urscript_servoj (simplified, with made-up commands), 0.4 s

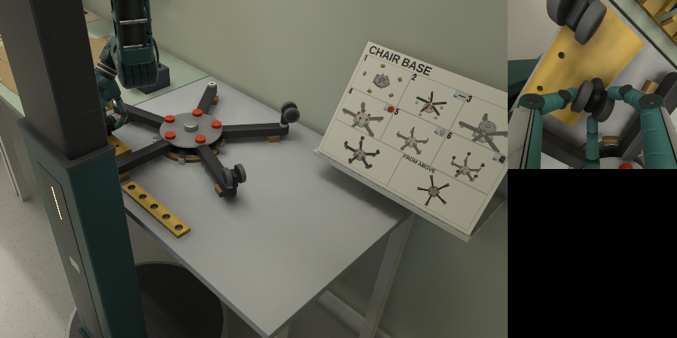R joints -67 -2 89 39 -105 61, 107 270 858, -6 7 -100, 99 15 -5, 50, tips 0 -31 151, 29 17 152, -29 17 152. Torso joints 840. Base. Camera -444 -884 1640, 57 55 -61, 71 -70 4
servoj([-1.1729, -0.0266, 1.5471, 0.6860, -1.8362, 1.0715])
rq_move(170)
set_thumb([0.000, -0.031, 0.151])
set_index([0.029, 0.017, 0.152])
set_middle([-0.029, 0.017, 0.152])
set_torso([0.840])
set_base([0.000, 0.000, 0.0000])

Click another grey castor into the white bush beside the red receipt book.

servoj([-1.2266, -0.0024, 1.6676, 0.5946, -1.9477, 1.0187])
rq_move(195)
set_thumb([0.000, -0.015, 0.145])
set_index([0.006, 0.004, 0.141])
set_middle([-0.006, 0.003, 0.141])
